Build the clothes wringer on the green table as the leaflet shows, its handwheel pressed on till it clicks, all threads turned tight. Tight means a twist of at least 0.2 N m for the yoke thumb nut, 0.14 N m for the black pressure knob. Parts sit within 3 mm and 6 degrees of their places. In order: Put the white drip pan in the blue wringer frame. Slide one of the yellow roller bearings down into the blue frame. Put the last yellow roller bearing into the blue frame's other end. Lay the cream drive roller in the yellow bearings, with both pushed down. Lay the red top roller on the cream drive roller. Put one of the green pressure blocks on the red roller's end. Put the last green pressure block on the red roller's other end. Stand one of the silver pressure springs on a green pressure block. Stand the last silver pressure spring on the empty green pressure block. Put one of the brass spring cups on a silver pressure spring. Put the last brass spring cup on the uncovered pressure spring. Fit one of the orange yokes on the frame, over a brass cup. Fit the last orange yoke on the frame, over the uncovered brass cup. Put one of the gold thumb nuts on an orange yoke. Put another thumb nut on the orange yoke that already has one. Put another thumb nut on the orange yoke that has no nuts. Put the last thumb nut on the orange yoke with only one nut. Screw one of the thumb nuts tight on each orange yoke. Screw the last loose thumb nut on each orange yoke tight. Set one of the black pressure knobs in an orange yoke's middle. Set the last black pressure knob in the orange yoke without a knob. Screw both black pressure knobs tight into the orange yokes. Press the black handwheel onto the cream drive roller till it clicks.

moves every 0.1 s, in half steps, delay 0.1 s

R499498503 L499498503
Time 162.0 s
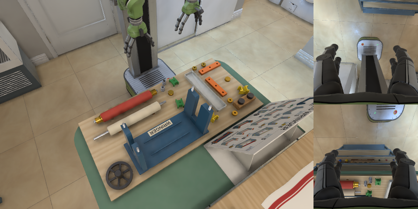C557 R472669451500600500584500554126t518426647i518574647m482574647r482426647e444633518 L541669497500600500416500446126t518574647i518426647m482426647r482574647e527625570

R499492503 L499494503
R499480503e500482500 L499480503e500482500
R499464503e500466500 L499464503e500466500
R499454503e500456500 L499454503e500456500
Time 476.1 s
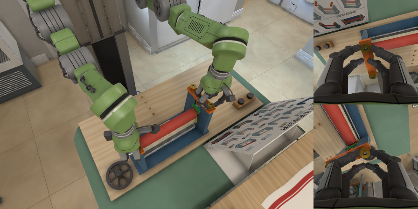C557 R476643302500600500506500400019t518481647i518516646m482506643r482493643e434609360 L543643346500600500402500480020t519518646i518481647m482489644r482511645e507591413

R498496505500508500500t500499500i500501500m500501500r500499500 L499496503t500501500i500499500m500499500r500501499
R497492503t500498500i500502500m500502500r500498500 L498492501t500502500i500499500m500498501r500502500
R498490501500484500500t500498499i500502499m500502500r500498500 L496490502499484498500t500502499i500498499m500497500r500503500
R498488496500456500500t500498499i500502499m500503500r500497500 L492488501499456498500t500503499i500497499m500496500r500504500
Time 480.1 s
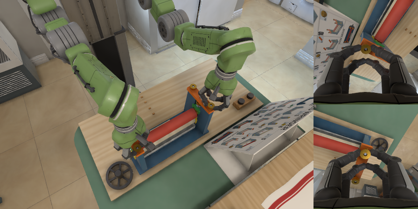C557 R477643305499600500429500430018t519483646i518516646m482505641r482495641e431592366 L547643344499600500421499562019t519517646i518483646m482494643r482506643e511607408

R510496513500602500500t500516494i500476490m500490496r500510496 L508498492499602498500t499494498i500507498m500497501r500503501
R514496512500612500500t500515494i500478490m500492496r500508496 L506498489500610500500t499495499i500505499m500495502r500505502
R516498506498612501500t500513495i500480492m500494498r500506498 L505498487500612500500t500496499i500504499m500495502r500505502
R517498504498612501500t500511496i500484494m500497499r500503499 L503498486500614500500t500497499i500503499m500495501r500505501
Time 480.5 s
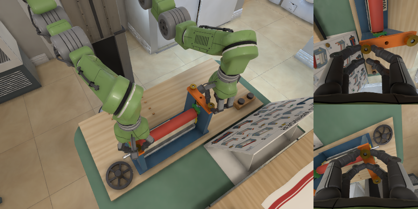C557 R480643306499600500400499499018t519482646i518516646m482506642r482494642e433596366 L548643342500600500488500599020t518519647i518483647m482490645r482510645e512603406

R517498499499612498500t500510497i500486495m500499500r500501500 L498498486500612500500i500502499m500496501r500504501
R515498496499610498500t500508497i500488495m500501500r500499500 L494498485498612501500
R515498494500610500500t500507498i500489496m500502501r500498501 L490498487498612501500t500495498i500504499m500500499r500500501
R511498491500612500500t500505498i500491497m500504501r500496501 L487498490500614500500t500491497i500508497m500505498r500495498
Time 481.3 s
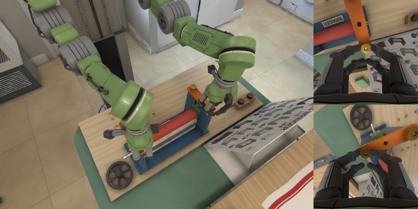C557 R485643302500600500504500600020t519482646i518518647m482511644r482489644e438600360 L545643337500600500600500504019t519518646i518482646m482493643r482507643e510596405

R494498485498612501500t500513495i500481493m500490496r500510496 L480498504500614500500t499492498i500510497m500500501r500501500
R490498487499610498500t500514494i500480492m500489495r500511495 L480498509500612500500t499493498i500509497m500499500r500502500
R486496488499610498500t500514495m500492497r500508497 L481498512500612500500t499495499i500507498m500497501r500504501
R483496492500610500500t500512496i500483494m500496499r500504499 L485498515500612500500t500496498i500505498m500496501
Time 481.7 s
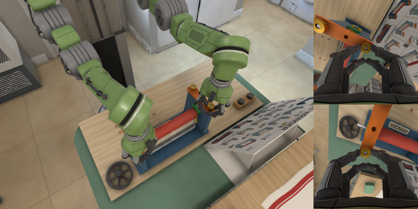C557 R484643299500600500575500566019t518482646i518517646m482506642r482494642e438602358 L541643338500600500571500430020t519518647i518482647m482492644r482509643e508594407

R482496495500612500500t500508497i500488496m500502501r500498501 L488498518500614500500t500496499m500496502r500504502
R480496500500612500500t501506498i500491498m500504502r500496502 L493498520500614500500t500496499i500504499m500496502r500503502e496478515
R482498503500610500500m500505502r500496502 L496498521500614500500i500506499m500499501r500501501e498482512
R483498505501594502500t501504499i499493498m500505502r500495502 L501498522500612500500e500490511
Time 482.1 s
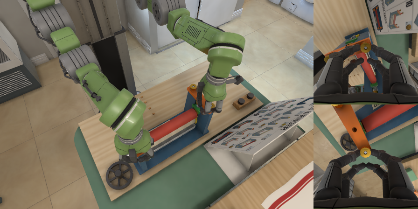C557 R480643297500600500600500491020t518482646i518518647m482509644r482491644e436605357 L540643341500600500496500400021t519518647i518481647m482488646r482512646e506590411

R487498506501572502500t500503499i499494498m500503501r500497501 L504500520500610500500i500507498m500501499e503502507
R493498505500542500500t500501499i500498499m500499499r500501499e501500497 L506498515500596500500i500505499m500499500r500501500e503500503
Rt499500500i500501500e498496501 L507498510500574500500t500498499i500504499e506506499
R497498503500502500500t500499500m500499499r500501499 L503498507500542500500t500499500i500501500m500499501r500501500e505504496
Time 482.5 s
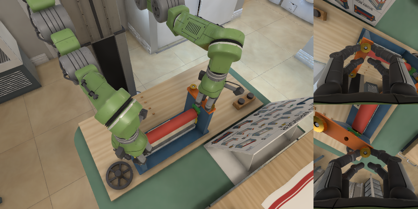C557 R479643298500600500591500458022t518481647i518518647m482511644r482490644e436606357 L541643344500600500433500425021t519518647i518481647m482488645r482513646e506591413

Rt500499500i500502500m500501500r500499500 L500500504500516500500t500501500i500499500e505502496
R499498503500496500500t500498500i500503500m500502500r500497500 Lt500502500m500499500r500501500
R499498503500490500500t500495500i500506500m500508501r500492501 L498498501500498500500t500502500i500498500m500498500r500502500
R499498503m500510502r500489502 L498498501500484500500t500503500i500498500m500497500r500503500
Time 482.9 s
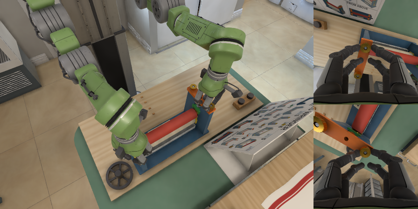C557 R479643298500600500592500460027t518478647i518521647m482512644r482487644e436606357 L541643344500600500429500430024t519520647i518479648m482487646r482514646e506591413

Rm500510502r500490502 L495498498500466500500t500505500i500494499m500492500r500508500
Rt501499500m500508502r500493502 L494498496500448500500i500495499m500491500r500509500
Ri500500499r500496501 L493498494500440500500i500497500r500508501
Rr500497501 L493498494500444500500i500500499m500495501
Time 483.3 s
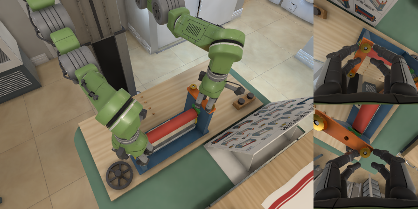C557 R479643298500600500592500462034t518475647i518525647m482523646r482478646e436606357 L540643343500600500456500410034t519524647i518474647m482478646r482522646e506593412

Rr500498500 L495500498500456500500i500501500
L497500499500476500500
Rm500501500 L498498501m500499500r500501500
hold
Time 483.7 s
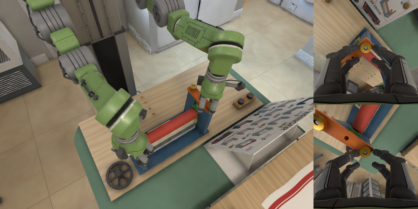C557 R479643298500600500592500462033t519475647i518524646m482524646r482476646e436606357 L540643342500600500475500403033t519525647i518475647m482476647r482524646e506594411

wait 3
R498496505 L499500503
hold
hold
R497498503
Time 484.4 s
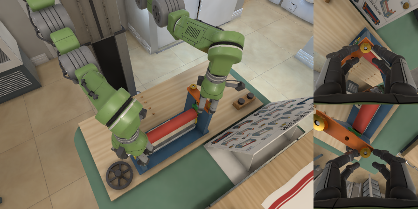C557 R479643298500600500592500462033t519475647i518524646m482525646r482476646e436606357 L540643342500600500475500403033t519525647i518475647m482476647r482524646e506594411

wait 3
R497498503t500503500i500498500m500498500r500502500 L500500504t499496500i500503500m500503500r500497500
Rt500506500i500495500m500495500r500505500 Lt499494500i500505500m500505500r500495500
Lt500494500i500505500m500505500
Rt500506500i500495500m500495500r500505500 Lt500494500i500505500m500505500r500495500
Rt500506500i500495500m500495500r500505500 Lt500499499i500505500m500505500r500495500
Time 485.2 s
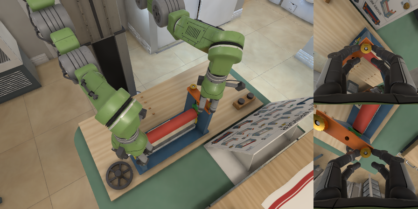C557 R479643298500600500592500462024t519481647i518520646m482520646r482480646e436606357 L540643342500600500475500403024t518520647i518480647m482480647r482520646e506594411

Rt500503500i500495500m500495500r500505500 Lt500499499i500505500m500505500r500495500
R497498503t500500499i500501500m500495500r500505500 Li500501500m500505500r500495500
Ri500501500m500495500r500505500 Lm500505500r500495500
Rm500495500r500505500 Li500500499m500505500r500495500
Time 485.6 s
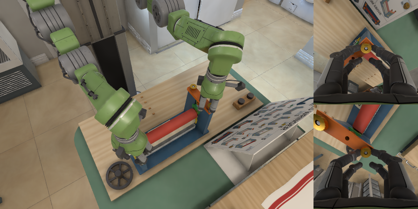C557 R478643298500600500592500462022t519482647i518520647m482515646r482485646e436606357 L540643343500600500475500403022t519520647i518481647m482485647r482515647e506594411

Rm500495500r500505500 Lm500505500r500495500
Rm500495500r500505500 Lm500505500r500495500
Rm500495500r500505500 Lt500499500m500505500r500495500
Rm500495500r500505500 Lm500506500r500495500
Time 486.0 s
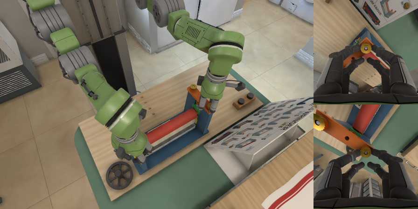C557 R478643298500600500592500462023t519481646i518520647m482510647r482491647e436606357 L540643342500600500475500403023t519520647i518481647m482491647r482509647e506594411

Ri500498500m500497500r500503500 Lt500498499i500502499m500502499r500499499
Rt500515494i500478491m500481489r500519489 Lt500484494i500522491m500520489r500480489
Rt500528485i500459476m500464473r500536473 Lt500470484i500540476m500537472r500463472
Rt500537477i500450462m500455458r500545458 Lt500462476i500549463m500545458r500454459
R497496503499506498500i500451463m500456460r500544460 L497496503497506499500i500548464m500544460r500456461
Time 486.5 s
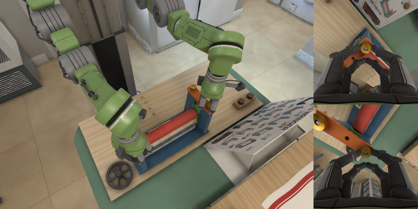C557 R478643298500600500592500462017t519484645i518517646m482505645r482495645e436606357 L540643342500600500475500403018t519517646i518483646m482495645r482505645e506594411

R495496504499512498500i500451464m500456461 L498496505497512499500i500548464
R495494504500518500500i500452465 L501496506500520500500t499465478
R495494504500524500500 L501496506500524500500
R493496505500526500500 L501496506499526498500
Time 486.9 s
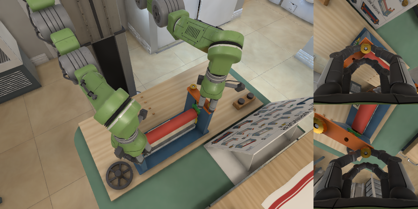C557 R478643298500600500588500453017t518484645i518517646m482504645r482496645e435607358 L540643343500600500465500406017t519516645i518483645m482496645r482504644e506594412

R493496505500526500500 L501496506499526498500
R495496504500524500500 L501496506500522500500
R495494504500518500500 L498496505500518500500
Re497484503
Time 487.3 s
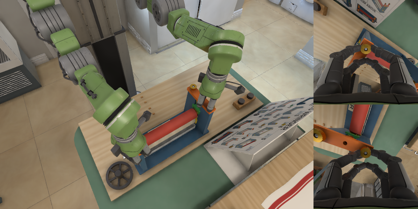C557 R478644298500600500579500439017t518484645i518517646m482504645r482496645e435607358 L541643343500600500450500413017t519516645i518483645m482496645r482504644e506593412

R497496503498506501500
hold
R496494502499502498500 L495496504
hold
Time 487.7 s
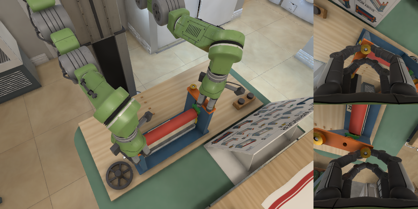C557 R477644299500600500577500437017t518484645i518517646m482504645r482496645e435607358 L541643343500600500448500415017t519516645i518483645m482496645r482504644e506593412

hold
R495496504500510500500 Lt500472485i500539476m500536473r500464473
R495496504500518500500 L496496502t500490496i500515494m500514493r500486493
R495494504500522500500 Lt500501500i500500501m500500501r500500501
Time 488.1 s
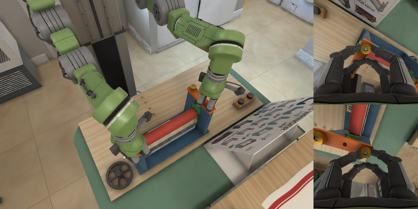C557 R477644299500600500575500434017t518484645i518517646m482504645r482496645e434607358 L541643343500600500448500415017t519516645i518483645m482495645r482505645e506593412

R495494504500520500500 Lt500501500i500499500m500499500r500501500
Re497484503 Lt500502500i500499500m500499500r500501500
R496496502500506500500 Lt500502500i500499499m500499499r500501499
Re497484503 Lt500506500i500496500m500494500r500507500
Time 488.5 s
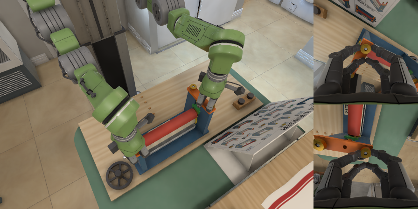C557 R477643299500600500569500427017t517484645i518517646m482504645r482496645e434606359 L541643343500600500448500415023t519519646i518480646m482493646r482507646e506593412

Lt499508500i500492499m500485500r500515500
Lt499505500i500493500m500485501r500515501
Ri499452465 Lt499501501i500497501m500488501r500512501
Rt501528485i499461476m500464473r500536473 Li500501501
